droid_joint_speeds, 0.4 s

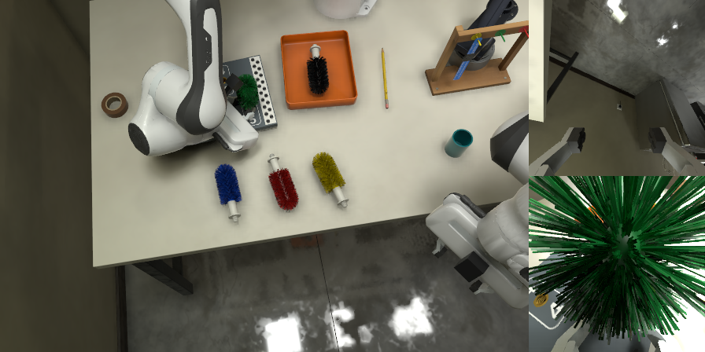R joints -21 47 27 103 -6 91 19, 495 -300 55, -83 11 -54, 13 99 0, 33. L joints 50 0 -36 158 7 -3 2, 516 263 170, 40 -9 -91, 9 99 -5, 70. Camera 826 150 1013, -23 -29 -93, -68 73 -6

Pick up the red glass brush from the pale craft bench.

[0.39, 0.01, 0.08, -0.01, -0.82, 0.21, -0.52, 0.59, 0.00, 0.00, 0.00, 0.00, 0.00, 0.00, 0.00, 0.12]
